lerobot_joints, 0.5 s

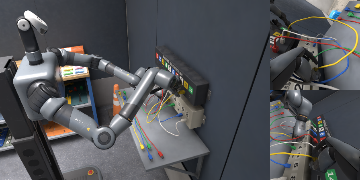R joints 43 37 -11 95 62 -71 -46, 711 -185 279, 51 0 -86, 33 92 20, 13, tips 17 26 124, 25 66 125, 6 44 70, -13 41 62. L joints 59 33 -66 82 45 -33 -6, 711 -36 120, 50 0 -87, -33 93 -19, 13, tips 17 -26 124, 25 -67 125, 6 -44 75, -13 -40 67. Torso joints 707. Base. Camera 275 -961 870, 21 81 -55, 96 -28 -4
{"right_j1.pos": 43.2, "right_j2.pos": 36.7, "right_j3.pos": -11.3, "right_j4.pos": 94.5, "right_j5.pos": 62.1, "right_j6.pos": -71.4, "right_j7.pos": -46.1, "right_grip.pos": 13, "right_thumb_x.pos": 17.1, "right_thumb_y.pos": 26.0, "right_thumb_z.pos": 123.5, "right_index_x.pos": 25.3, "right_index_y.pos": 66.3, "right_index_z.pos": 124.6, "right_middle_x.pos": 5.6, "right_middle_y.pos": 44.5, "right_middle_z.pos": 70.5, "right_ring_x.pos": -13.3, "right_ring_y.pos": 41.2, "right_ring_z.pos": 62.4, "left_j1.pos": 59.4, "left_j2.pos": 32.8, "left_j3.pos": -65.7, "left_j4.pos": 82.0, "left_j5.pos": 44.7, "left_j6.pos": -33.0, "left_j7.pos": -6.5, "left_grip.pos": 14, "left_thumb_x.pos": 16.9, "left_thumb_y.pos": -25.6, "left_thumb_z.pos": 123.6, "left_index_x.pos": 25.3, "left_index_y.pos": -66.9, "left_index_z.pos": 125.0, "left_middle_x.pos": 5.6, "left_middle_y.pos": -43.7, "left_middle_z.pos": 75.0, "left_ring_x.pos": -13.1, "left_ring_y.pos": -40.3, "left_ring_z.pos": 66.9, "t1.pos": 707.4, "forward.pos": 0.0, "left.pos": 0.0, "turn_left.pos": 0.0}

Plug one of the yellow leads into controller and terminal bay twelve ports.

{"right_j1.pos": 43.1, "right_j2.pos": 36.7, "right_j3.pos": -11.4, "right_j4.pos": 94.5, "right_j5.pos": 62.1, "right_j6.pos": -71.4, "right_j7.pos": -46.2, "right_grip.pos": 6, "right_thumb_x.pos": 17.1, "right_thumb_y.pos": 30.9, "right_thumb_z.pos": 123.5, "right_index_x.pos": 25.3, "right_index_y.pos": 62.2, "right_index_z.pos": 124.6, "right_middle_x.pos": 5.6, "right_middle_y.pos": 43.5, "right_middle_z.pos": 75.2, "right_ring_x.pos": -13.3, "right_ring_y.pos": 40.6, "right_ring_z.pos": 66.1, "left_j1.pos": 59.5, "left_j2.pos": 32.7, "left_j3.pos": -65.8, "left_j4.pos": 81.9, "left_j5.pos": 45.0, "left_j6.pos": -33.0, "left_j7.pos": -6.6, "left_grip.pos": 6, "left_thumb_x.pos": 16.9, "left_thumb_y.pos": -30.6, "left_thumb_z.pos": 123.6, "left_index_x.pos": 25.3, "left_index_y.pos": -61.7, "left_index_z.pos": 125.0, "left_middle_x.pos": 5.6, "left_middle_y.pos": -43.7, "left_middle_z.pos": 75.1, "left_ring_x.pos": -13.3, "left_ring_y.pos": -40.3, "left_ring_z.pos": 66.9, "t1.pos": 707.4, "forward.pos": 0.0, "left.pos": 0.0, "turn_left.pos": 0.0}
